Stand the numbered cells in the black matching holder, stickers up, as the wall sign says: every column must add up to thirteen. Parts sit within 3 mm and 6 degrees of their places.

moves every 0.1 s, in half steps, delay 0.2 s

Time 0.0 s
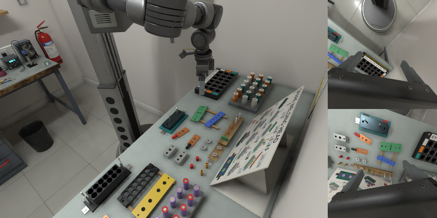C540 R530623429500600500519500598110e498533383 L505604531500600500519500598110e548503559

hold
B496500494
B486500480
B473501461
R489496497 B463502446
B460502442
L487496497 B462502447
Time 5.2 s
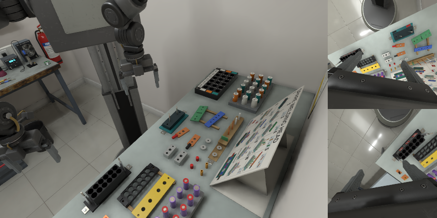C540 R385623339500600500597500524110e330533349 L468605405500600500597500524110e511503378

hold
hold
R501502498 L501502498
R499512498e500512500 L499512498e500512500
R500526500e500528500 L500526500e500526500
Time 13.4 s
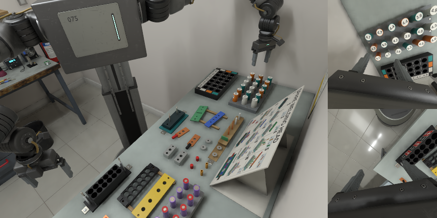C540 R385646339500600500597500524110e330557349 L619643498500600500403500478054e571538515

L498584521
L500572508
L501550502e516524462
L498532501e514512467
L497514503e507500479
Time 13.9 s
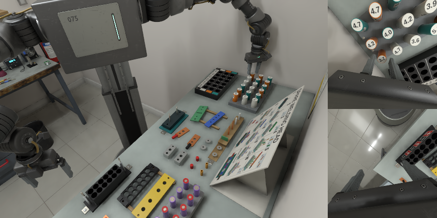C540 R386646339500600500597500524110e330557349 L618664506499600500400499490038e575548507

hold
hold
hold
L500500500500500500462
hold
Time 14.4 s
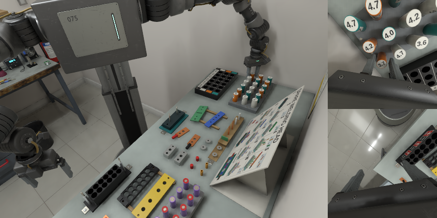C540 R385646339500600500597500524110e330557349 L618667506500600500400500490038e577548504

L500500500
hold
L500488500
L500466500
L494436502
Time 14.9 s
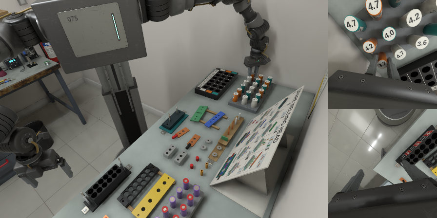C540 R385646339500600500597500524110e330557349 L618667506500600500400500490025e576547505

L487408499
L462406492
L430426480e458442566
L403458471
L393482467
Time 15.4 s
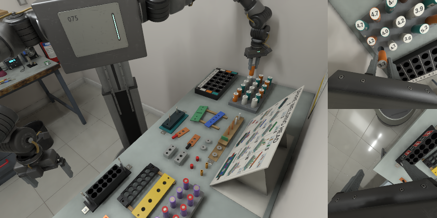C540 R385646339500600500597500524110e330557349 L613649505500600500400500490025e569533518

L393498472
L397502473
L401502473e480494524
L406500474e483498521
L413500477e488500516
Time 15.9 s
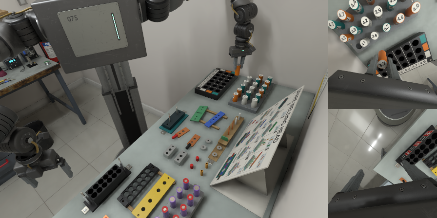C540 R385646339500600500597500524110e330557349 L587646497500600500400500490025e561527527

L420498481
L426500479
L431502482
L439504484
L444508484
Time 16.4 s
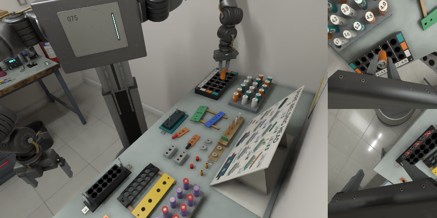C540 R385646339500600500597500524110e330557349 L566646491500600500400500490025e560528529

L453516488e509524493
L464526491e510530493
L479530493
L491530496
L498528499
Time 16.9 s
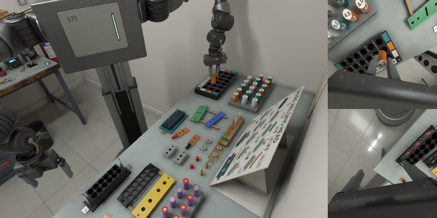C540 R385646339500600500597500524110e330557349 L554650488500600500400500490025e563533527

L498524501
L500516500
L500510500
L500506500
hold
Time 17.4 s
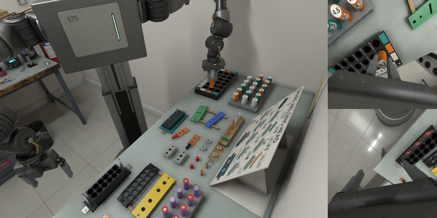C540 R385646339500600500597500524110e330557349 L554656487500600500400500490025e565537524

hold
hold
L499504502
L497510505
L497516503
L499522502
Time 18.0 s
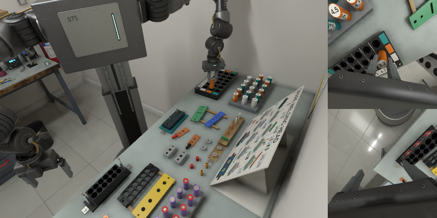C540 R385646339500600500597500524110e330557349 L554657488500600500400500490025e566537524

L500530500
L500536500
L500532500e512526484
L500524500
hold
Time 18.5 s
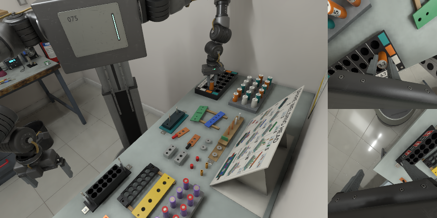C540 R385646339500600500597500524110e330557349 L553665488500600500400500490025e569543519

hold
hold
hold
L501500502500500500512
hold
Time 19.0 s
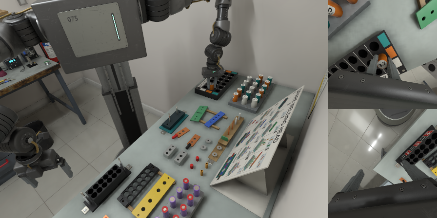C540 R385646339500600500597500524110e330557349 L553667488500600500400500490025e569544519

hold
hold
L500496500
L499472498
L504448499
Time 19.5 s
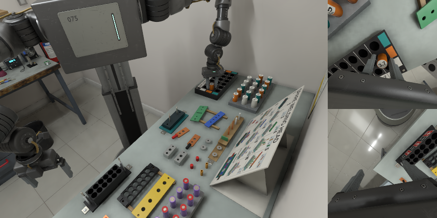C540 R385646339500600500597500524110e330557349 L553667488500600500400500490037e569544519

L528434505
L561438510
L591462512e483468519
L609486511e495486505
L617498511e507500490
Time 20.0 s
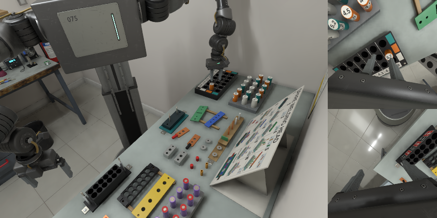C540 R385646339500600500597500524110e330557349 L564654490500600500400500490037e564533526

L616500513500498500500e514504482
L614500514e518512476
L614500514e522514469
L614500514e527516461
L614500514e529520455
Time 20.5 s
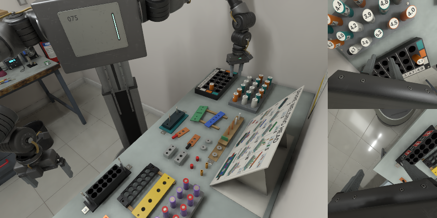C540 R385646339500600500597500524110e330557349 L594653493499600499401499489037e567535521

L616500513501498498500e531524448
L611504513e533534439
L599520512e536540430
L582538510e535546418
L552552506e528542422
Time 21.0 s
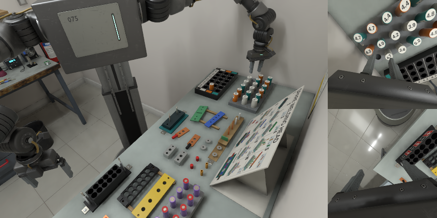C540 R385646339500600500597500524110e330557349 L621655497499600500401499488037e576542507

L519556503e518536439
L501548502
L496532501
L496516501
hold
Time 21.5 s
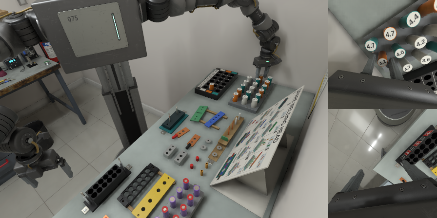C540 R385646339500600500597500524110e330557349 L628667498500600500401500489037e581551492

hold
hold
L501500502500500500463
hold
hold
hold
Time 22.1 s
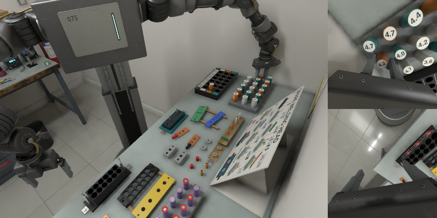C540 R385646339500600500597500524110e330557349 L628668498500600500401500489037e581551491

hold
hold
L500496500
L500476500
L498452501
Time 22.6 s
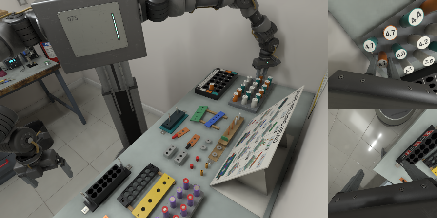C540 R385646339500600500597500524110e330557349 L628667498500600500401500489025e581551492

Re500502500 L493420504e484444556
L482402511
L455412531
L426440548
L408472563
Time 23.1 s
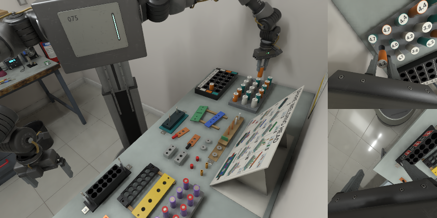C540 R385646339500600500597500524110e330557349 L624649501500600500401501489025e576537506

L405490568
L401500569
L400502567e448470566
L402506567
L409516563e450496560
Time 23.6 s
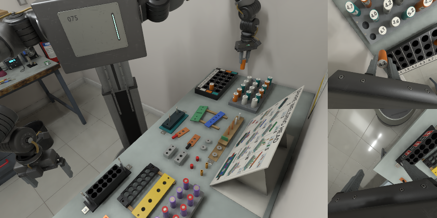C540 R385646339500600500597500524110e330557349 L599646517500600500401500489025e563524524

L434536545e470522542
L463554525
L488552510
L501538502
L501518498
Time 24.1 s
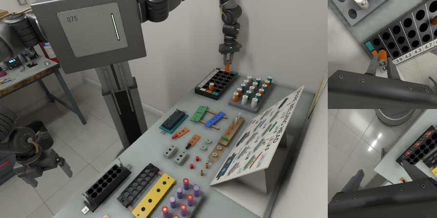C540 R385646339500600500597500524110e330557349 L585655527500600500401500489025e557529533

hold
hold
hold
hold
L501510502
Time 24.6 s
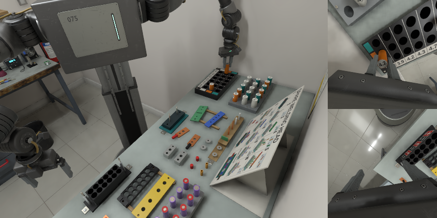C540 R385646339500600500597500524110e330557349 L585658527500600500401500489025e558531532

L499520502
L499532502
L500538500
L500536500
L500526500
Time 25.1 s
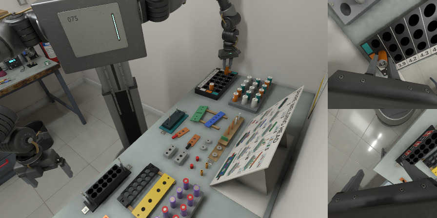C540 R385646339500600500597500524110e330557349 L585664527500600500401500489025e559537532

hold
L499504502
L499500502
hold
hold
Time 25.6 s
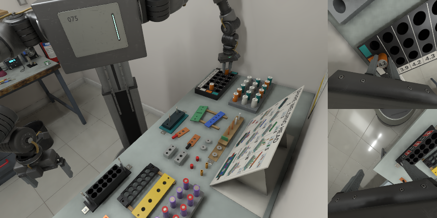C540 R385646339500600500597500524110e330557349 L585667527500600500401500489025e560540531

L500500500500500500513
hold
hold
hold
L500484500
L500458500e488464510
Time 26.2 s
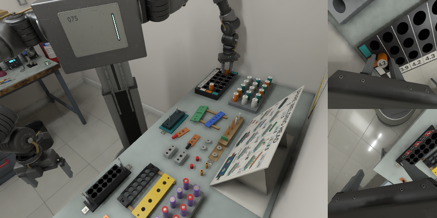C540 R385646339500600500597500524110e330557349 L585667527500600500401500489038e560540531

L512438492500502500500e489448505
L534432474500506500500e504452486
L562448454500512500500e525472464
L582474438500516500500e541498447
L595494430501518502500e549518437
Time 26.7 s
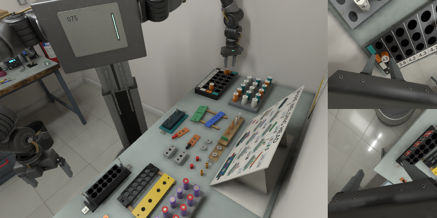C540 R385646339500600500597500524110e330557349 L592654523500600500400500493038e561530529

L599502429500518500500
L595502432500518500500
L593500433500518500500
L591498431500518500500
L593500431499518498500
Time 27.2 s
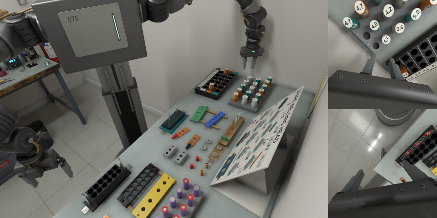C540 R385646339500600500597500524110e330557349 L616653506499600500400499509038e573536511

L588512436499516498500
L578530445500514500500
L557546459500510500500
L528556480
L508552498
